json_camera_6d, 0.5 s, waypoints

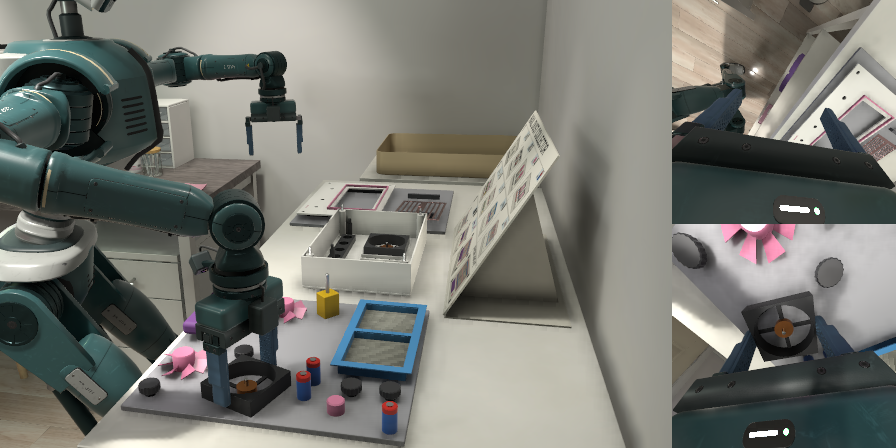R -113 193 793, 1 95 31, 54 -27 80, 79. L -153 -189 1600, 2 95 31, 99 -5 9, 110. Base. Camera 462, -2 -95 -32
{"right": {"position": [-0.113, 0.193, 0.793], "rotation": [-0.841, -0.157, 0.518, 0.541, -0.270, 0.797], "gripper": 0.079}, "left": {"position": [-0.153, -0.189, 1.600], "rotation": [-0.099, -0.310, 0.946, 0.995, -0.052, 0.087], "gripper": 0.110}, "base": [0.000, 0.000, 0.000]}

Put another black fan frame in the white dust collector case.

{"right": {"position": [-0.094, 0.107, 0.796], "rotation": [-0.841, -0.162, 0.516, 0.541, -0.280, 0.793], "gripper": 0.069}, "left": {"position": [-0.152, -0.190, 1.599], "rotation": [-0.099, -0.310, 0.946, 0.995, -0.052, 0.087], "gripper": 0.110}, "base": [0.000, 0.000, 0.000]}
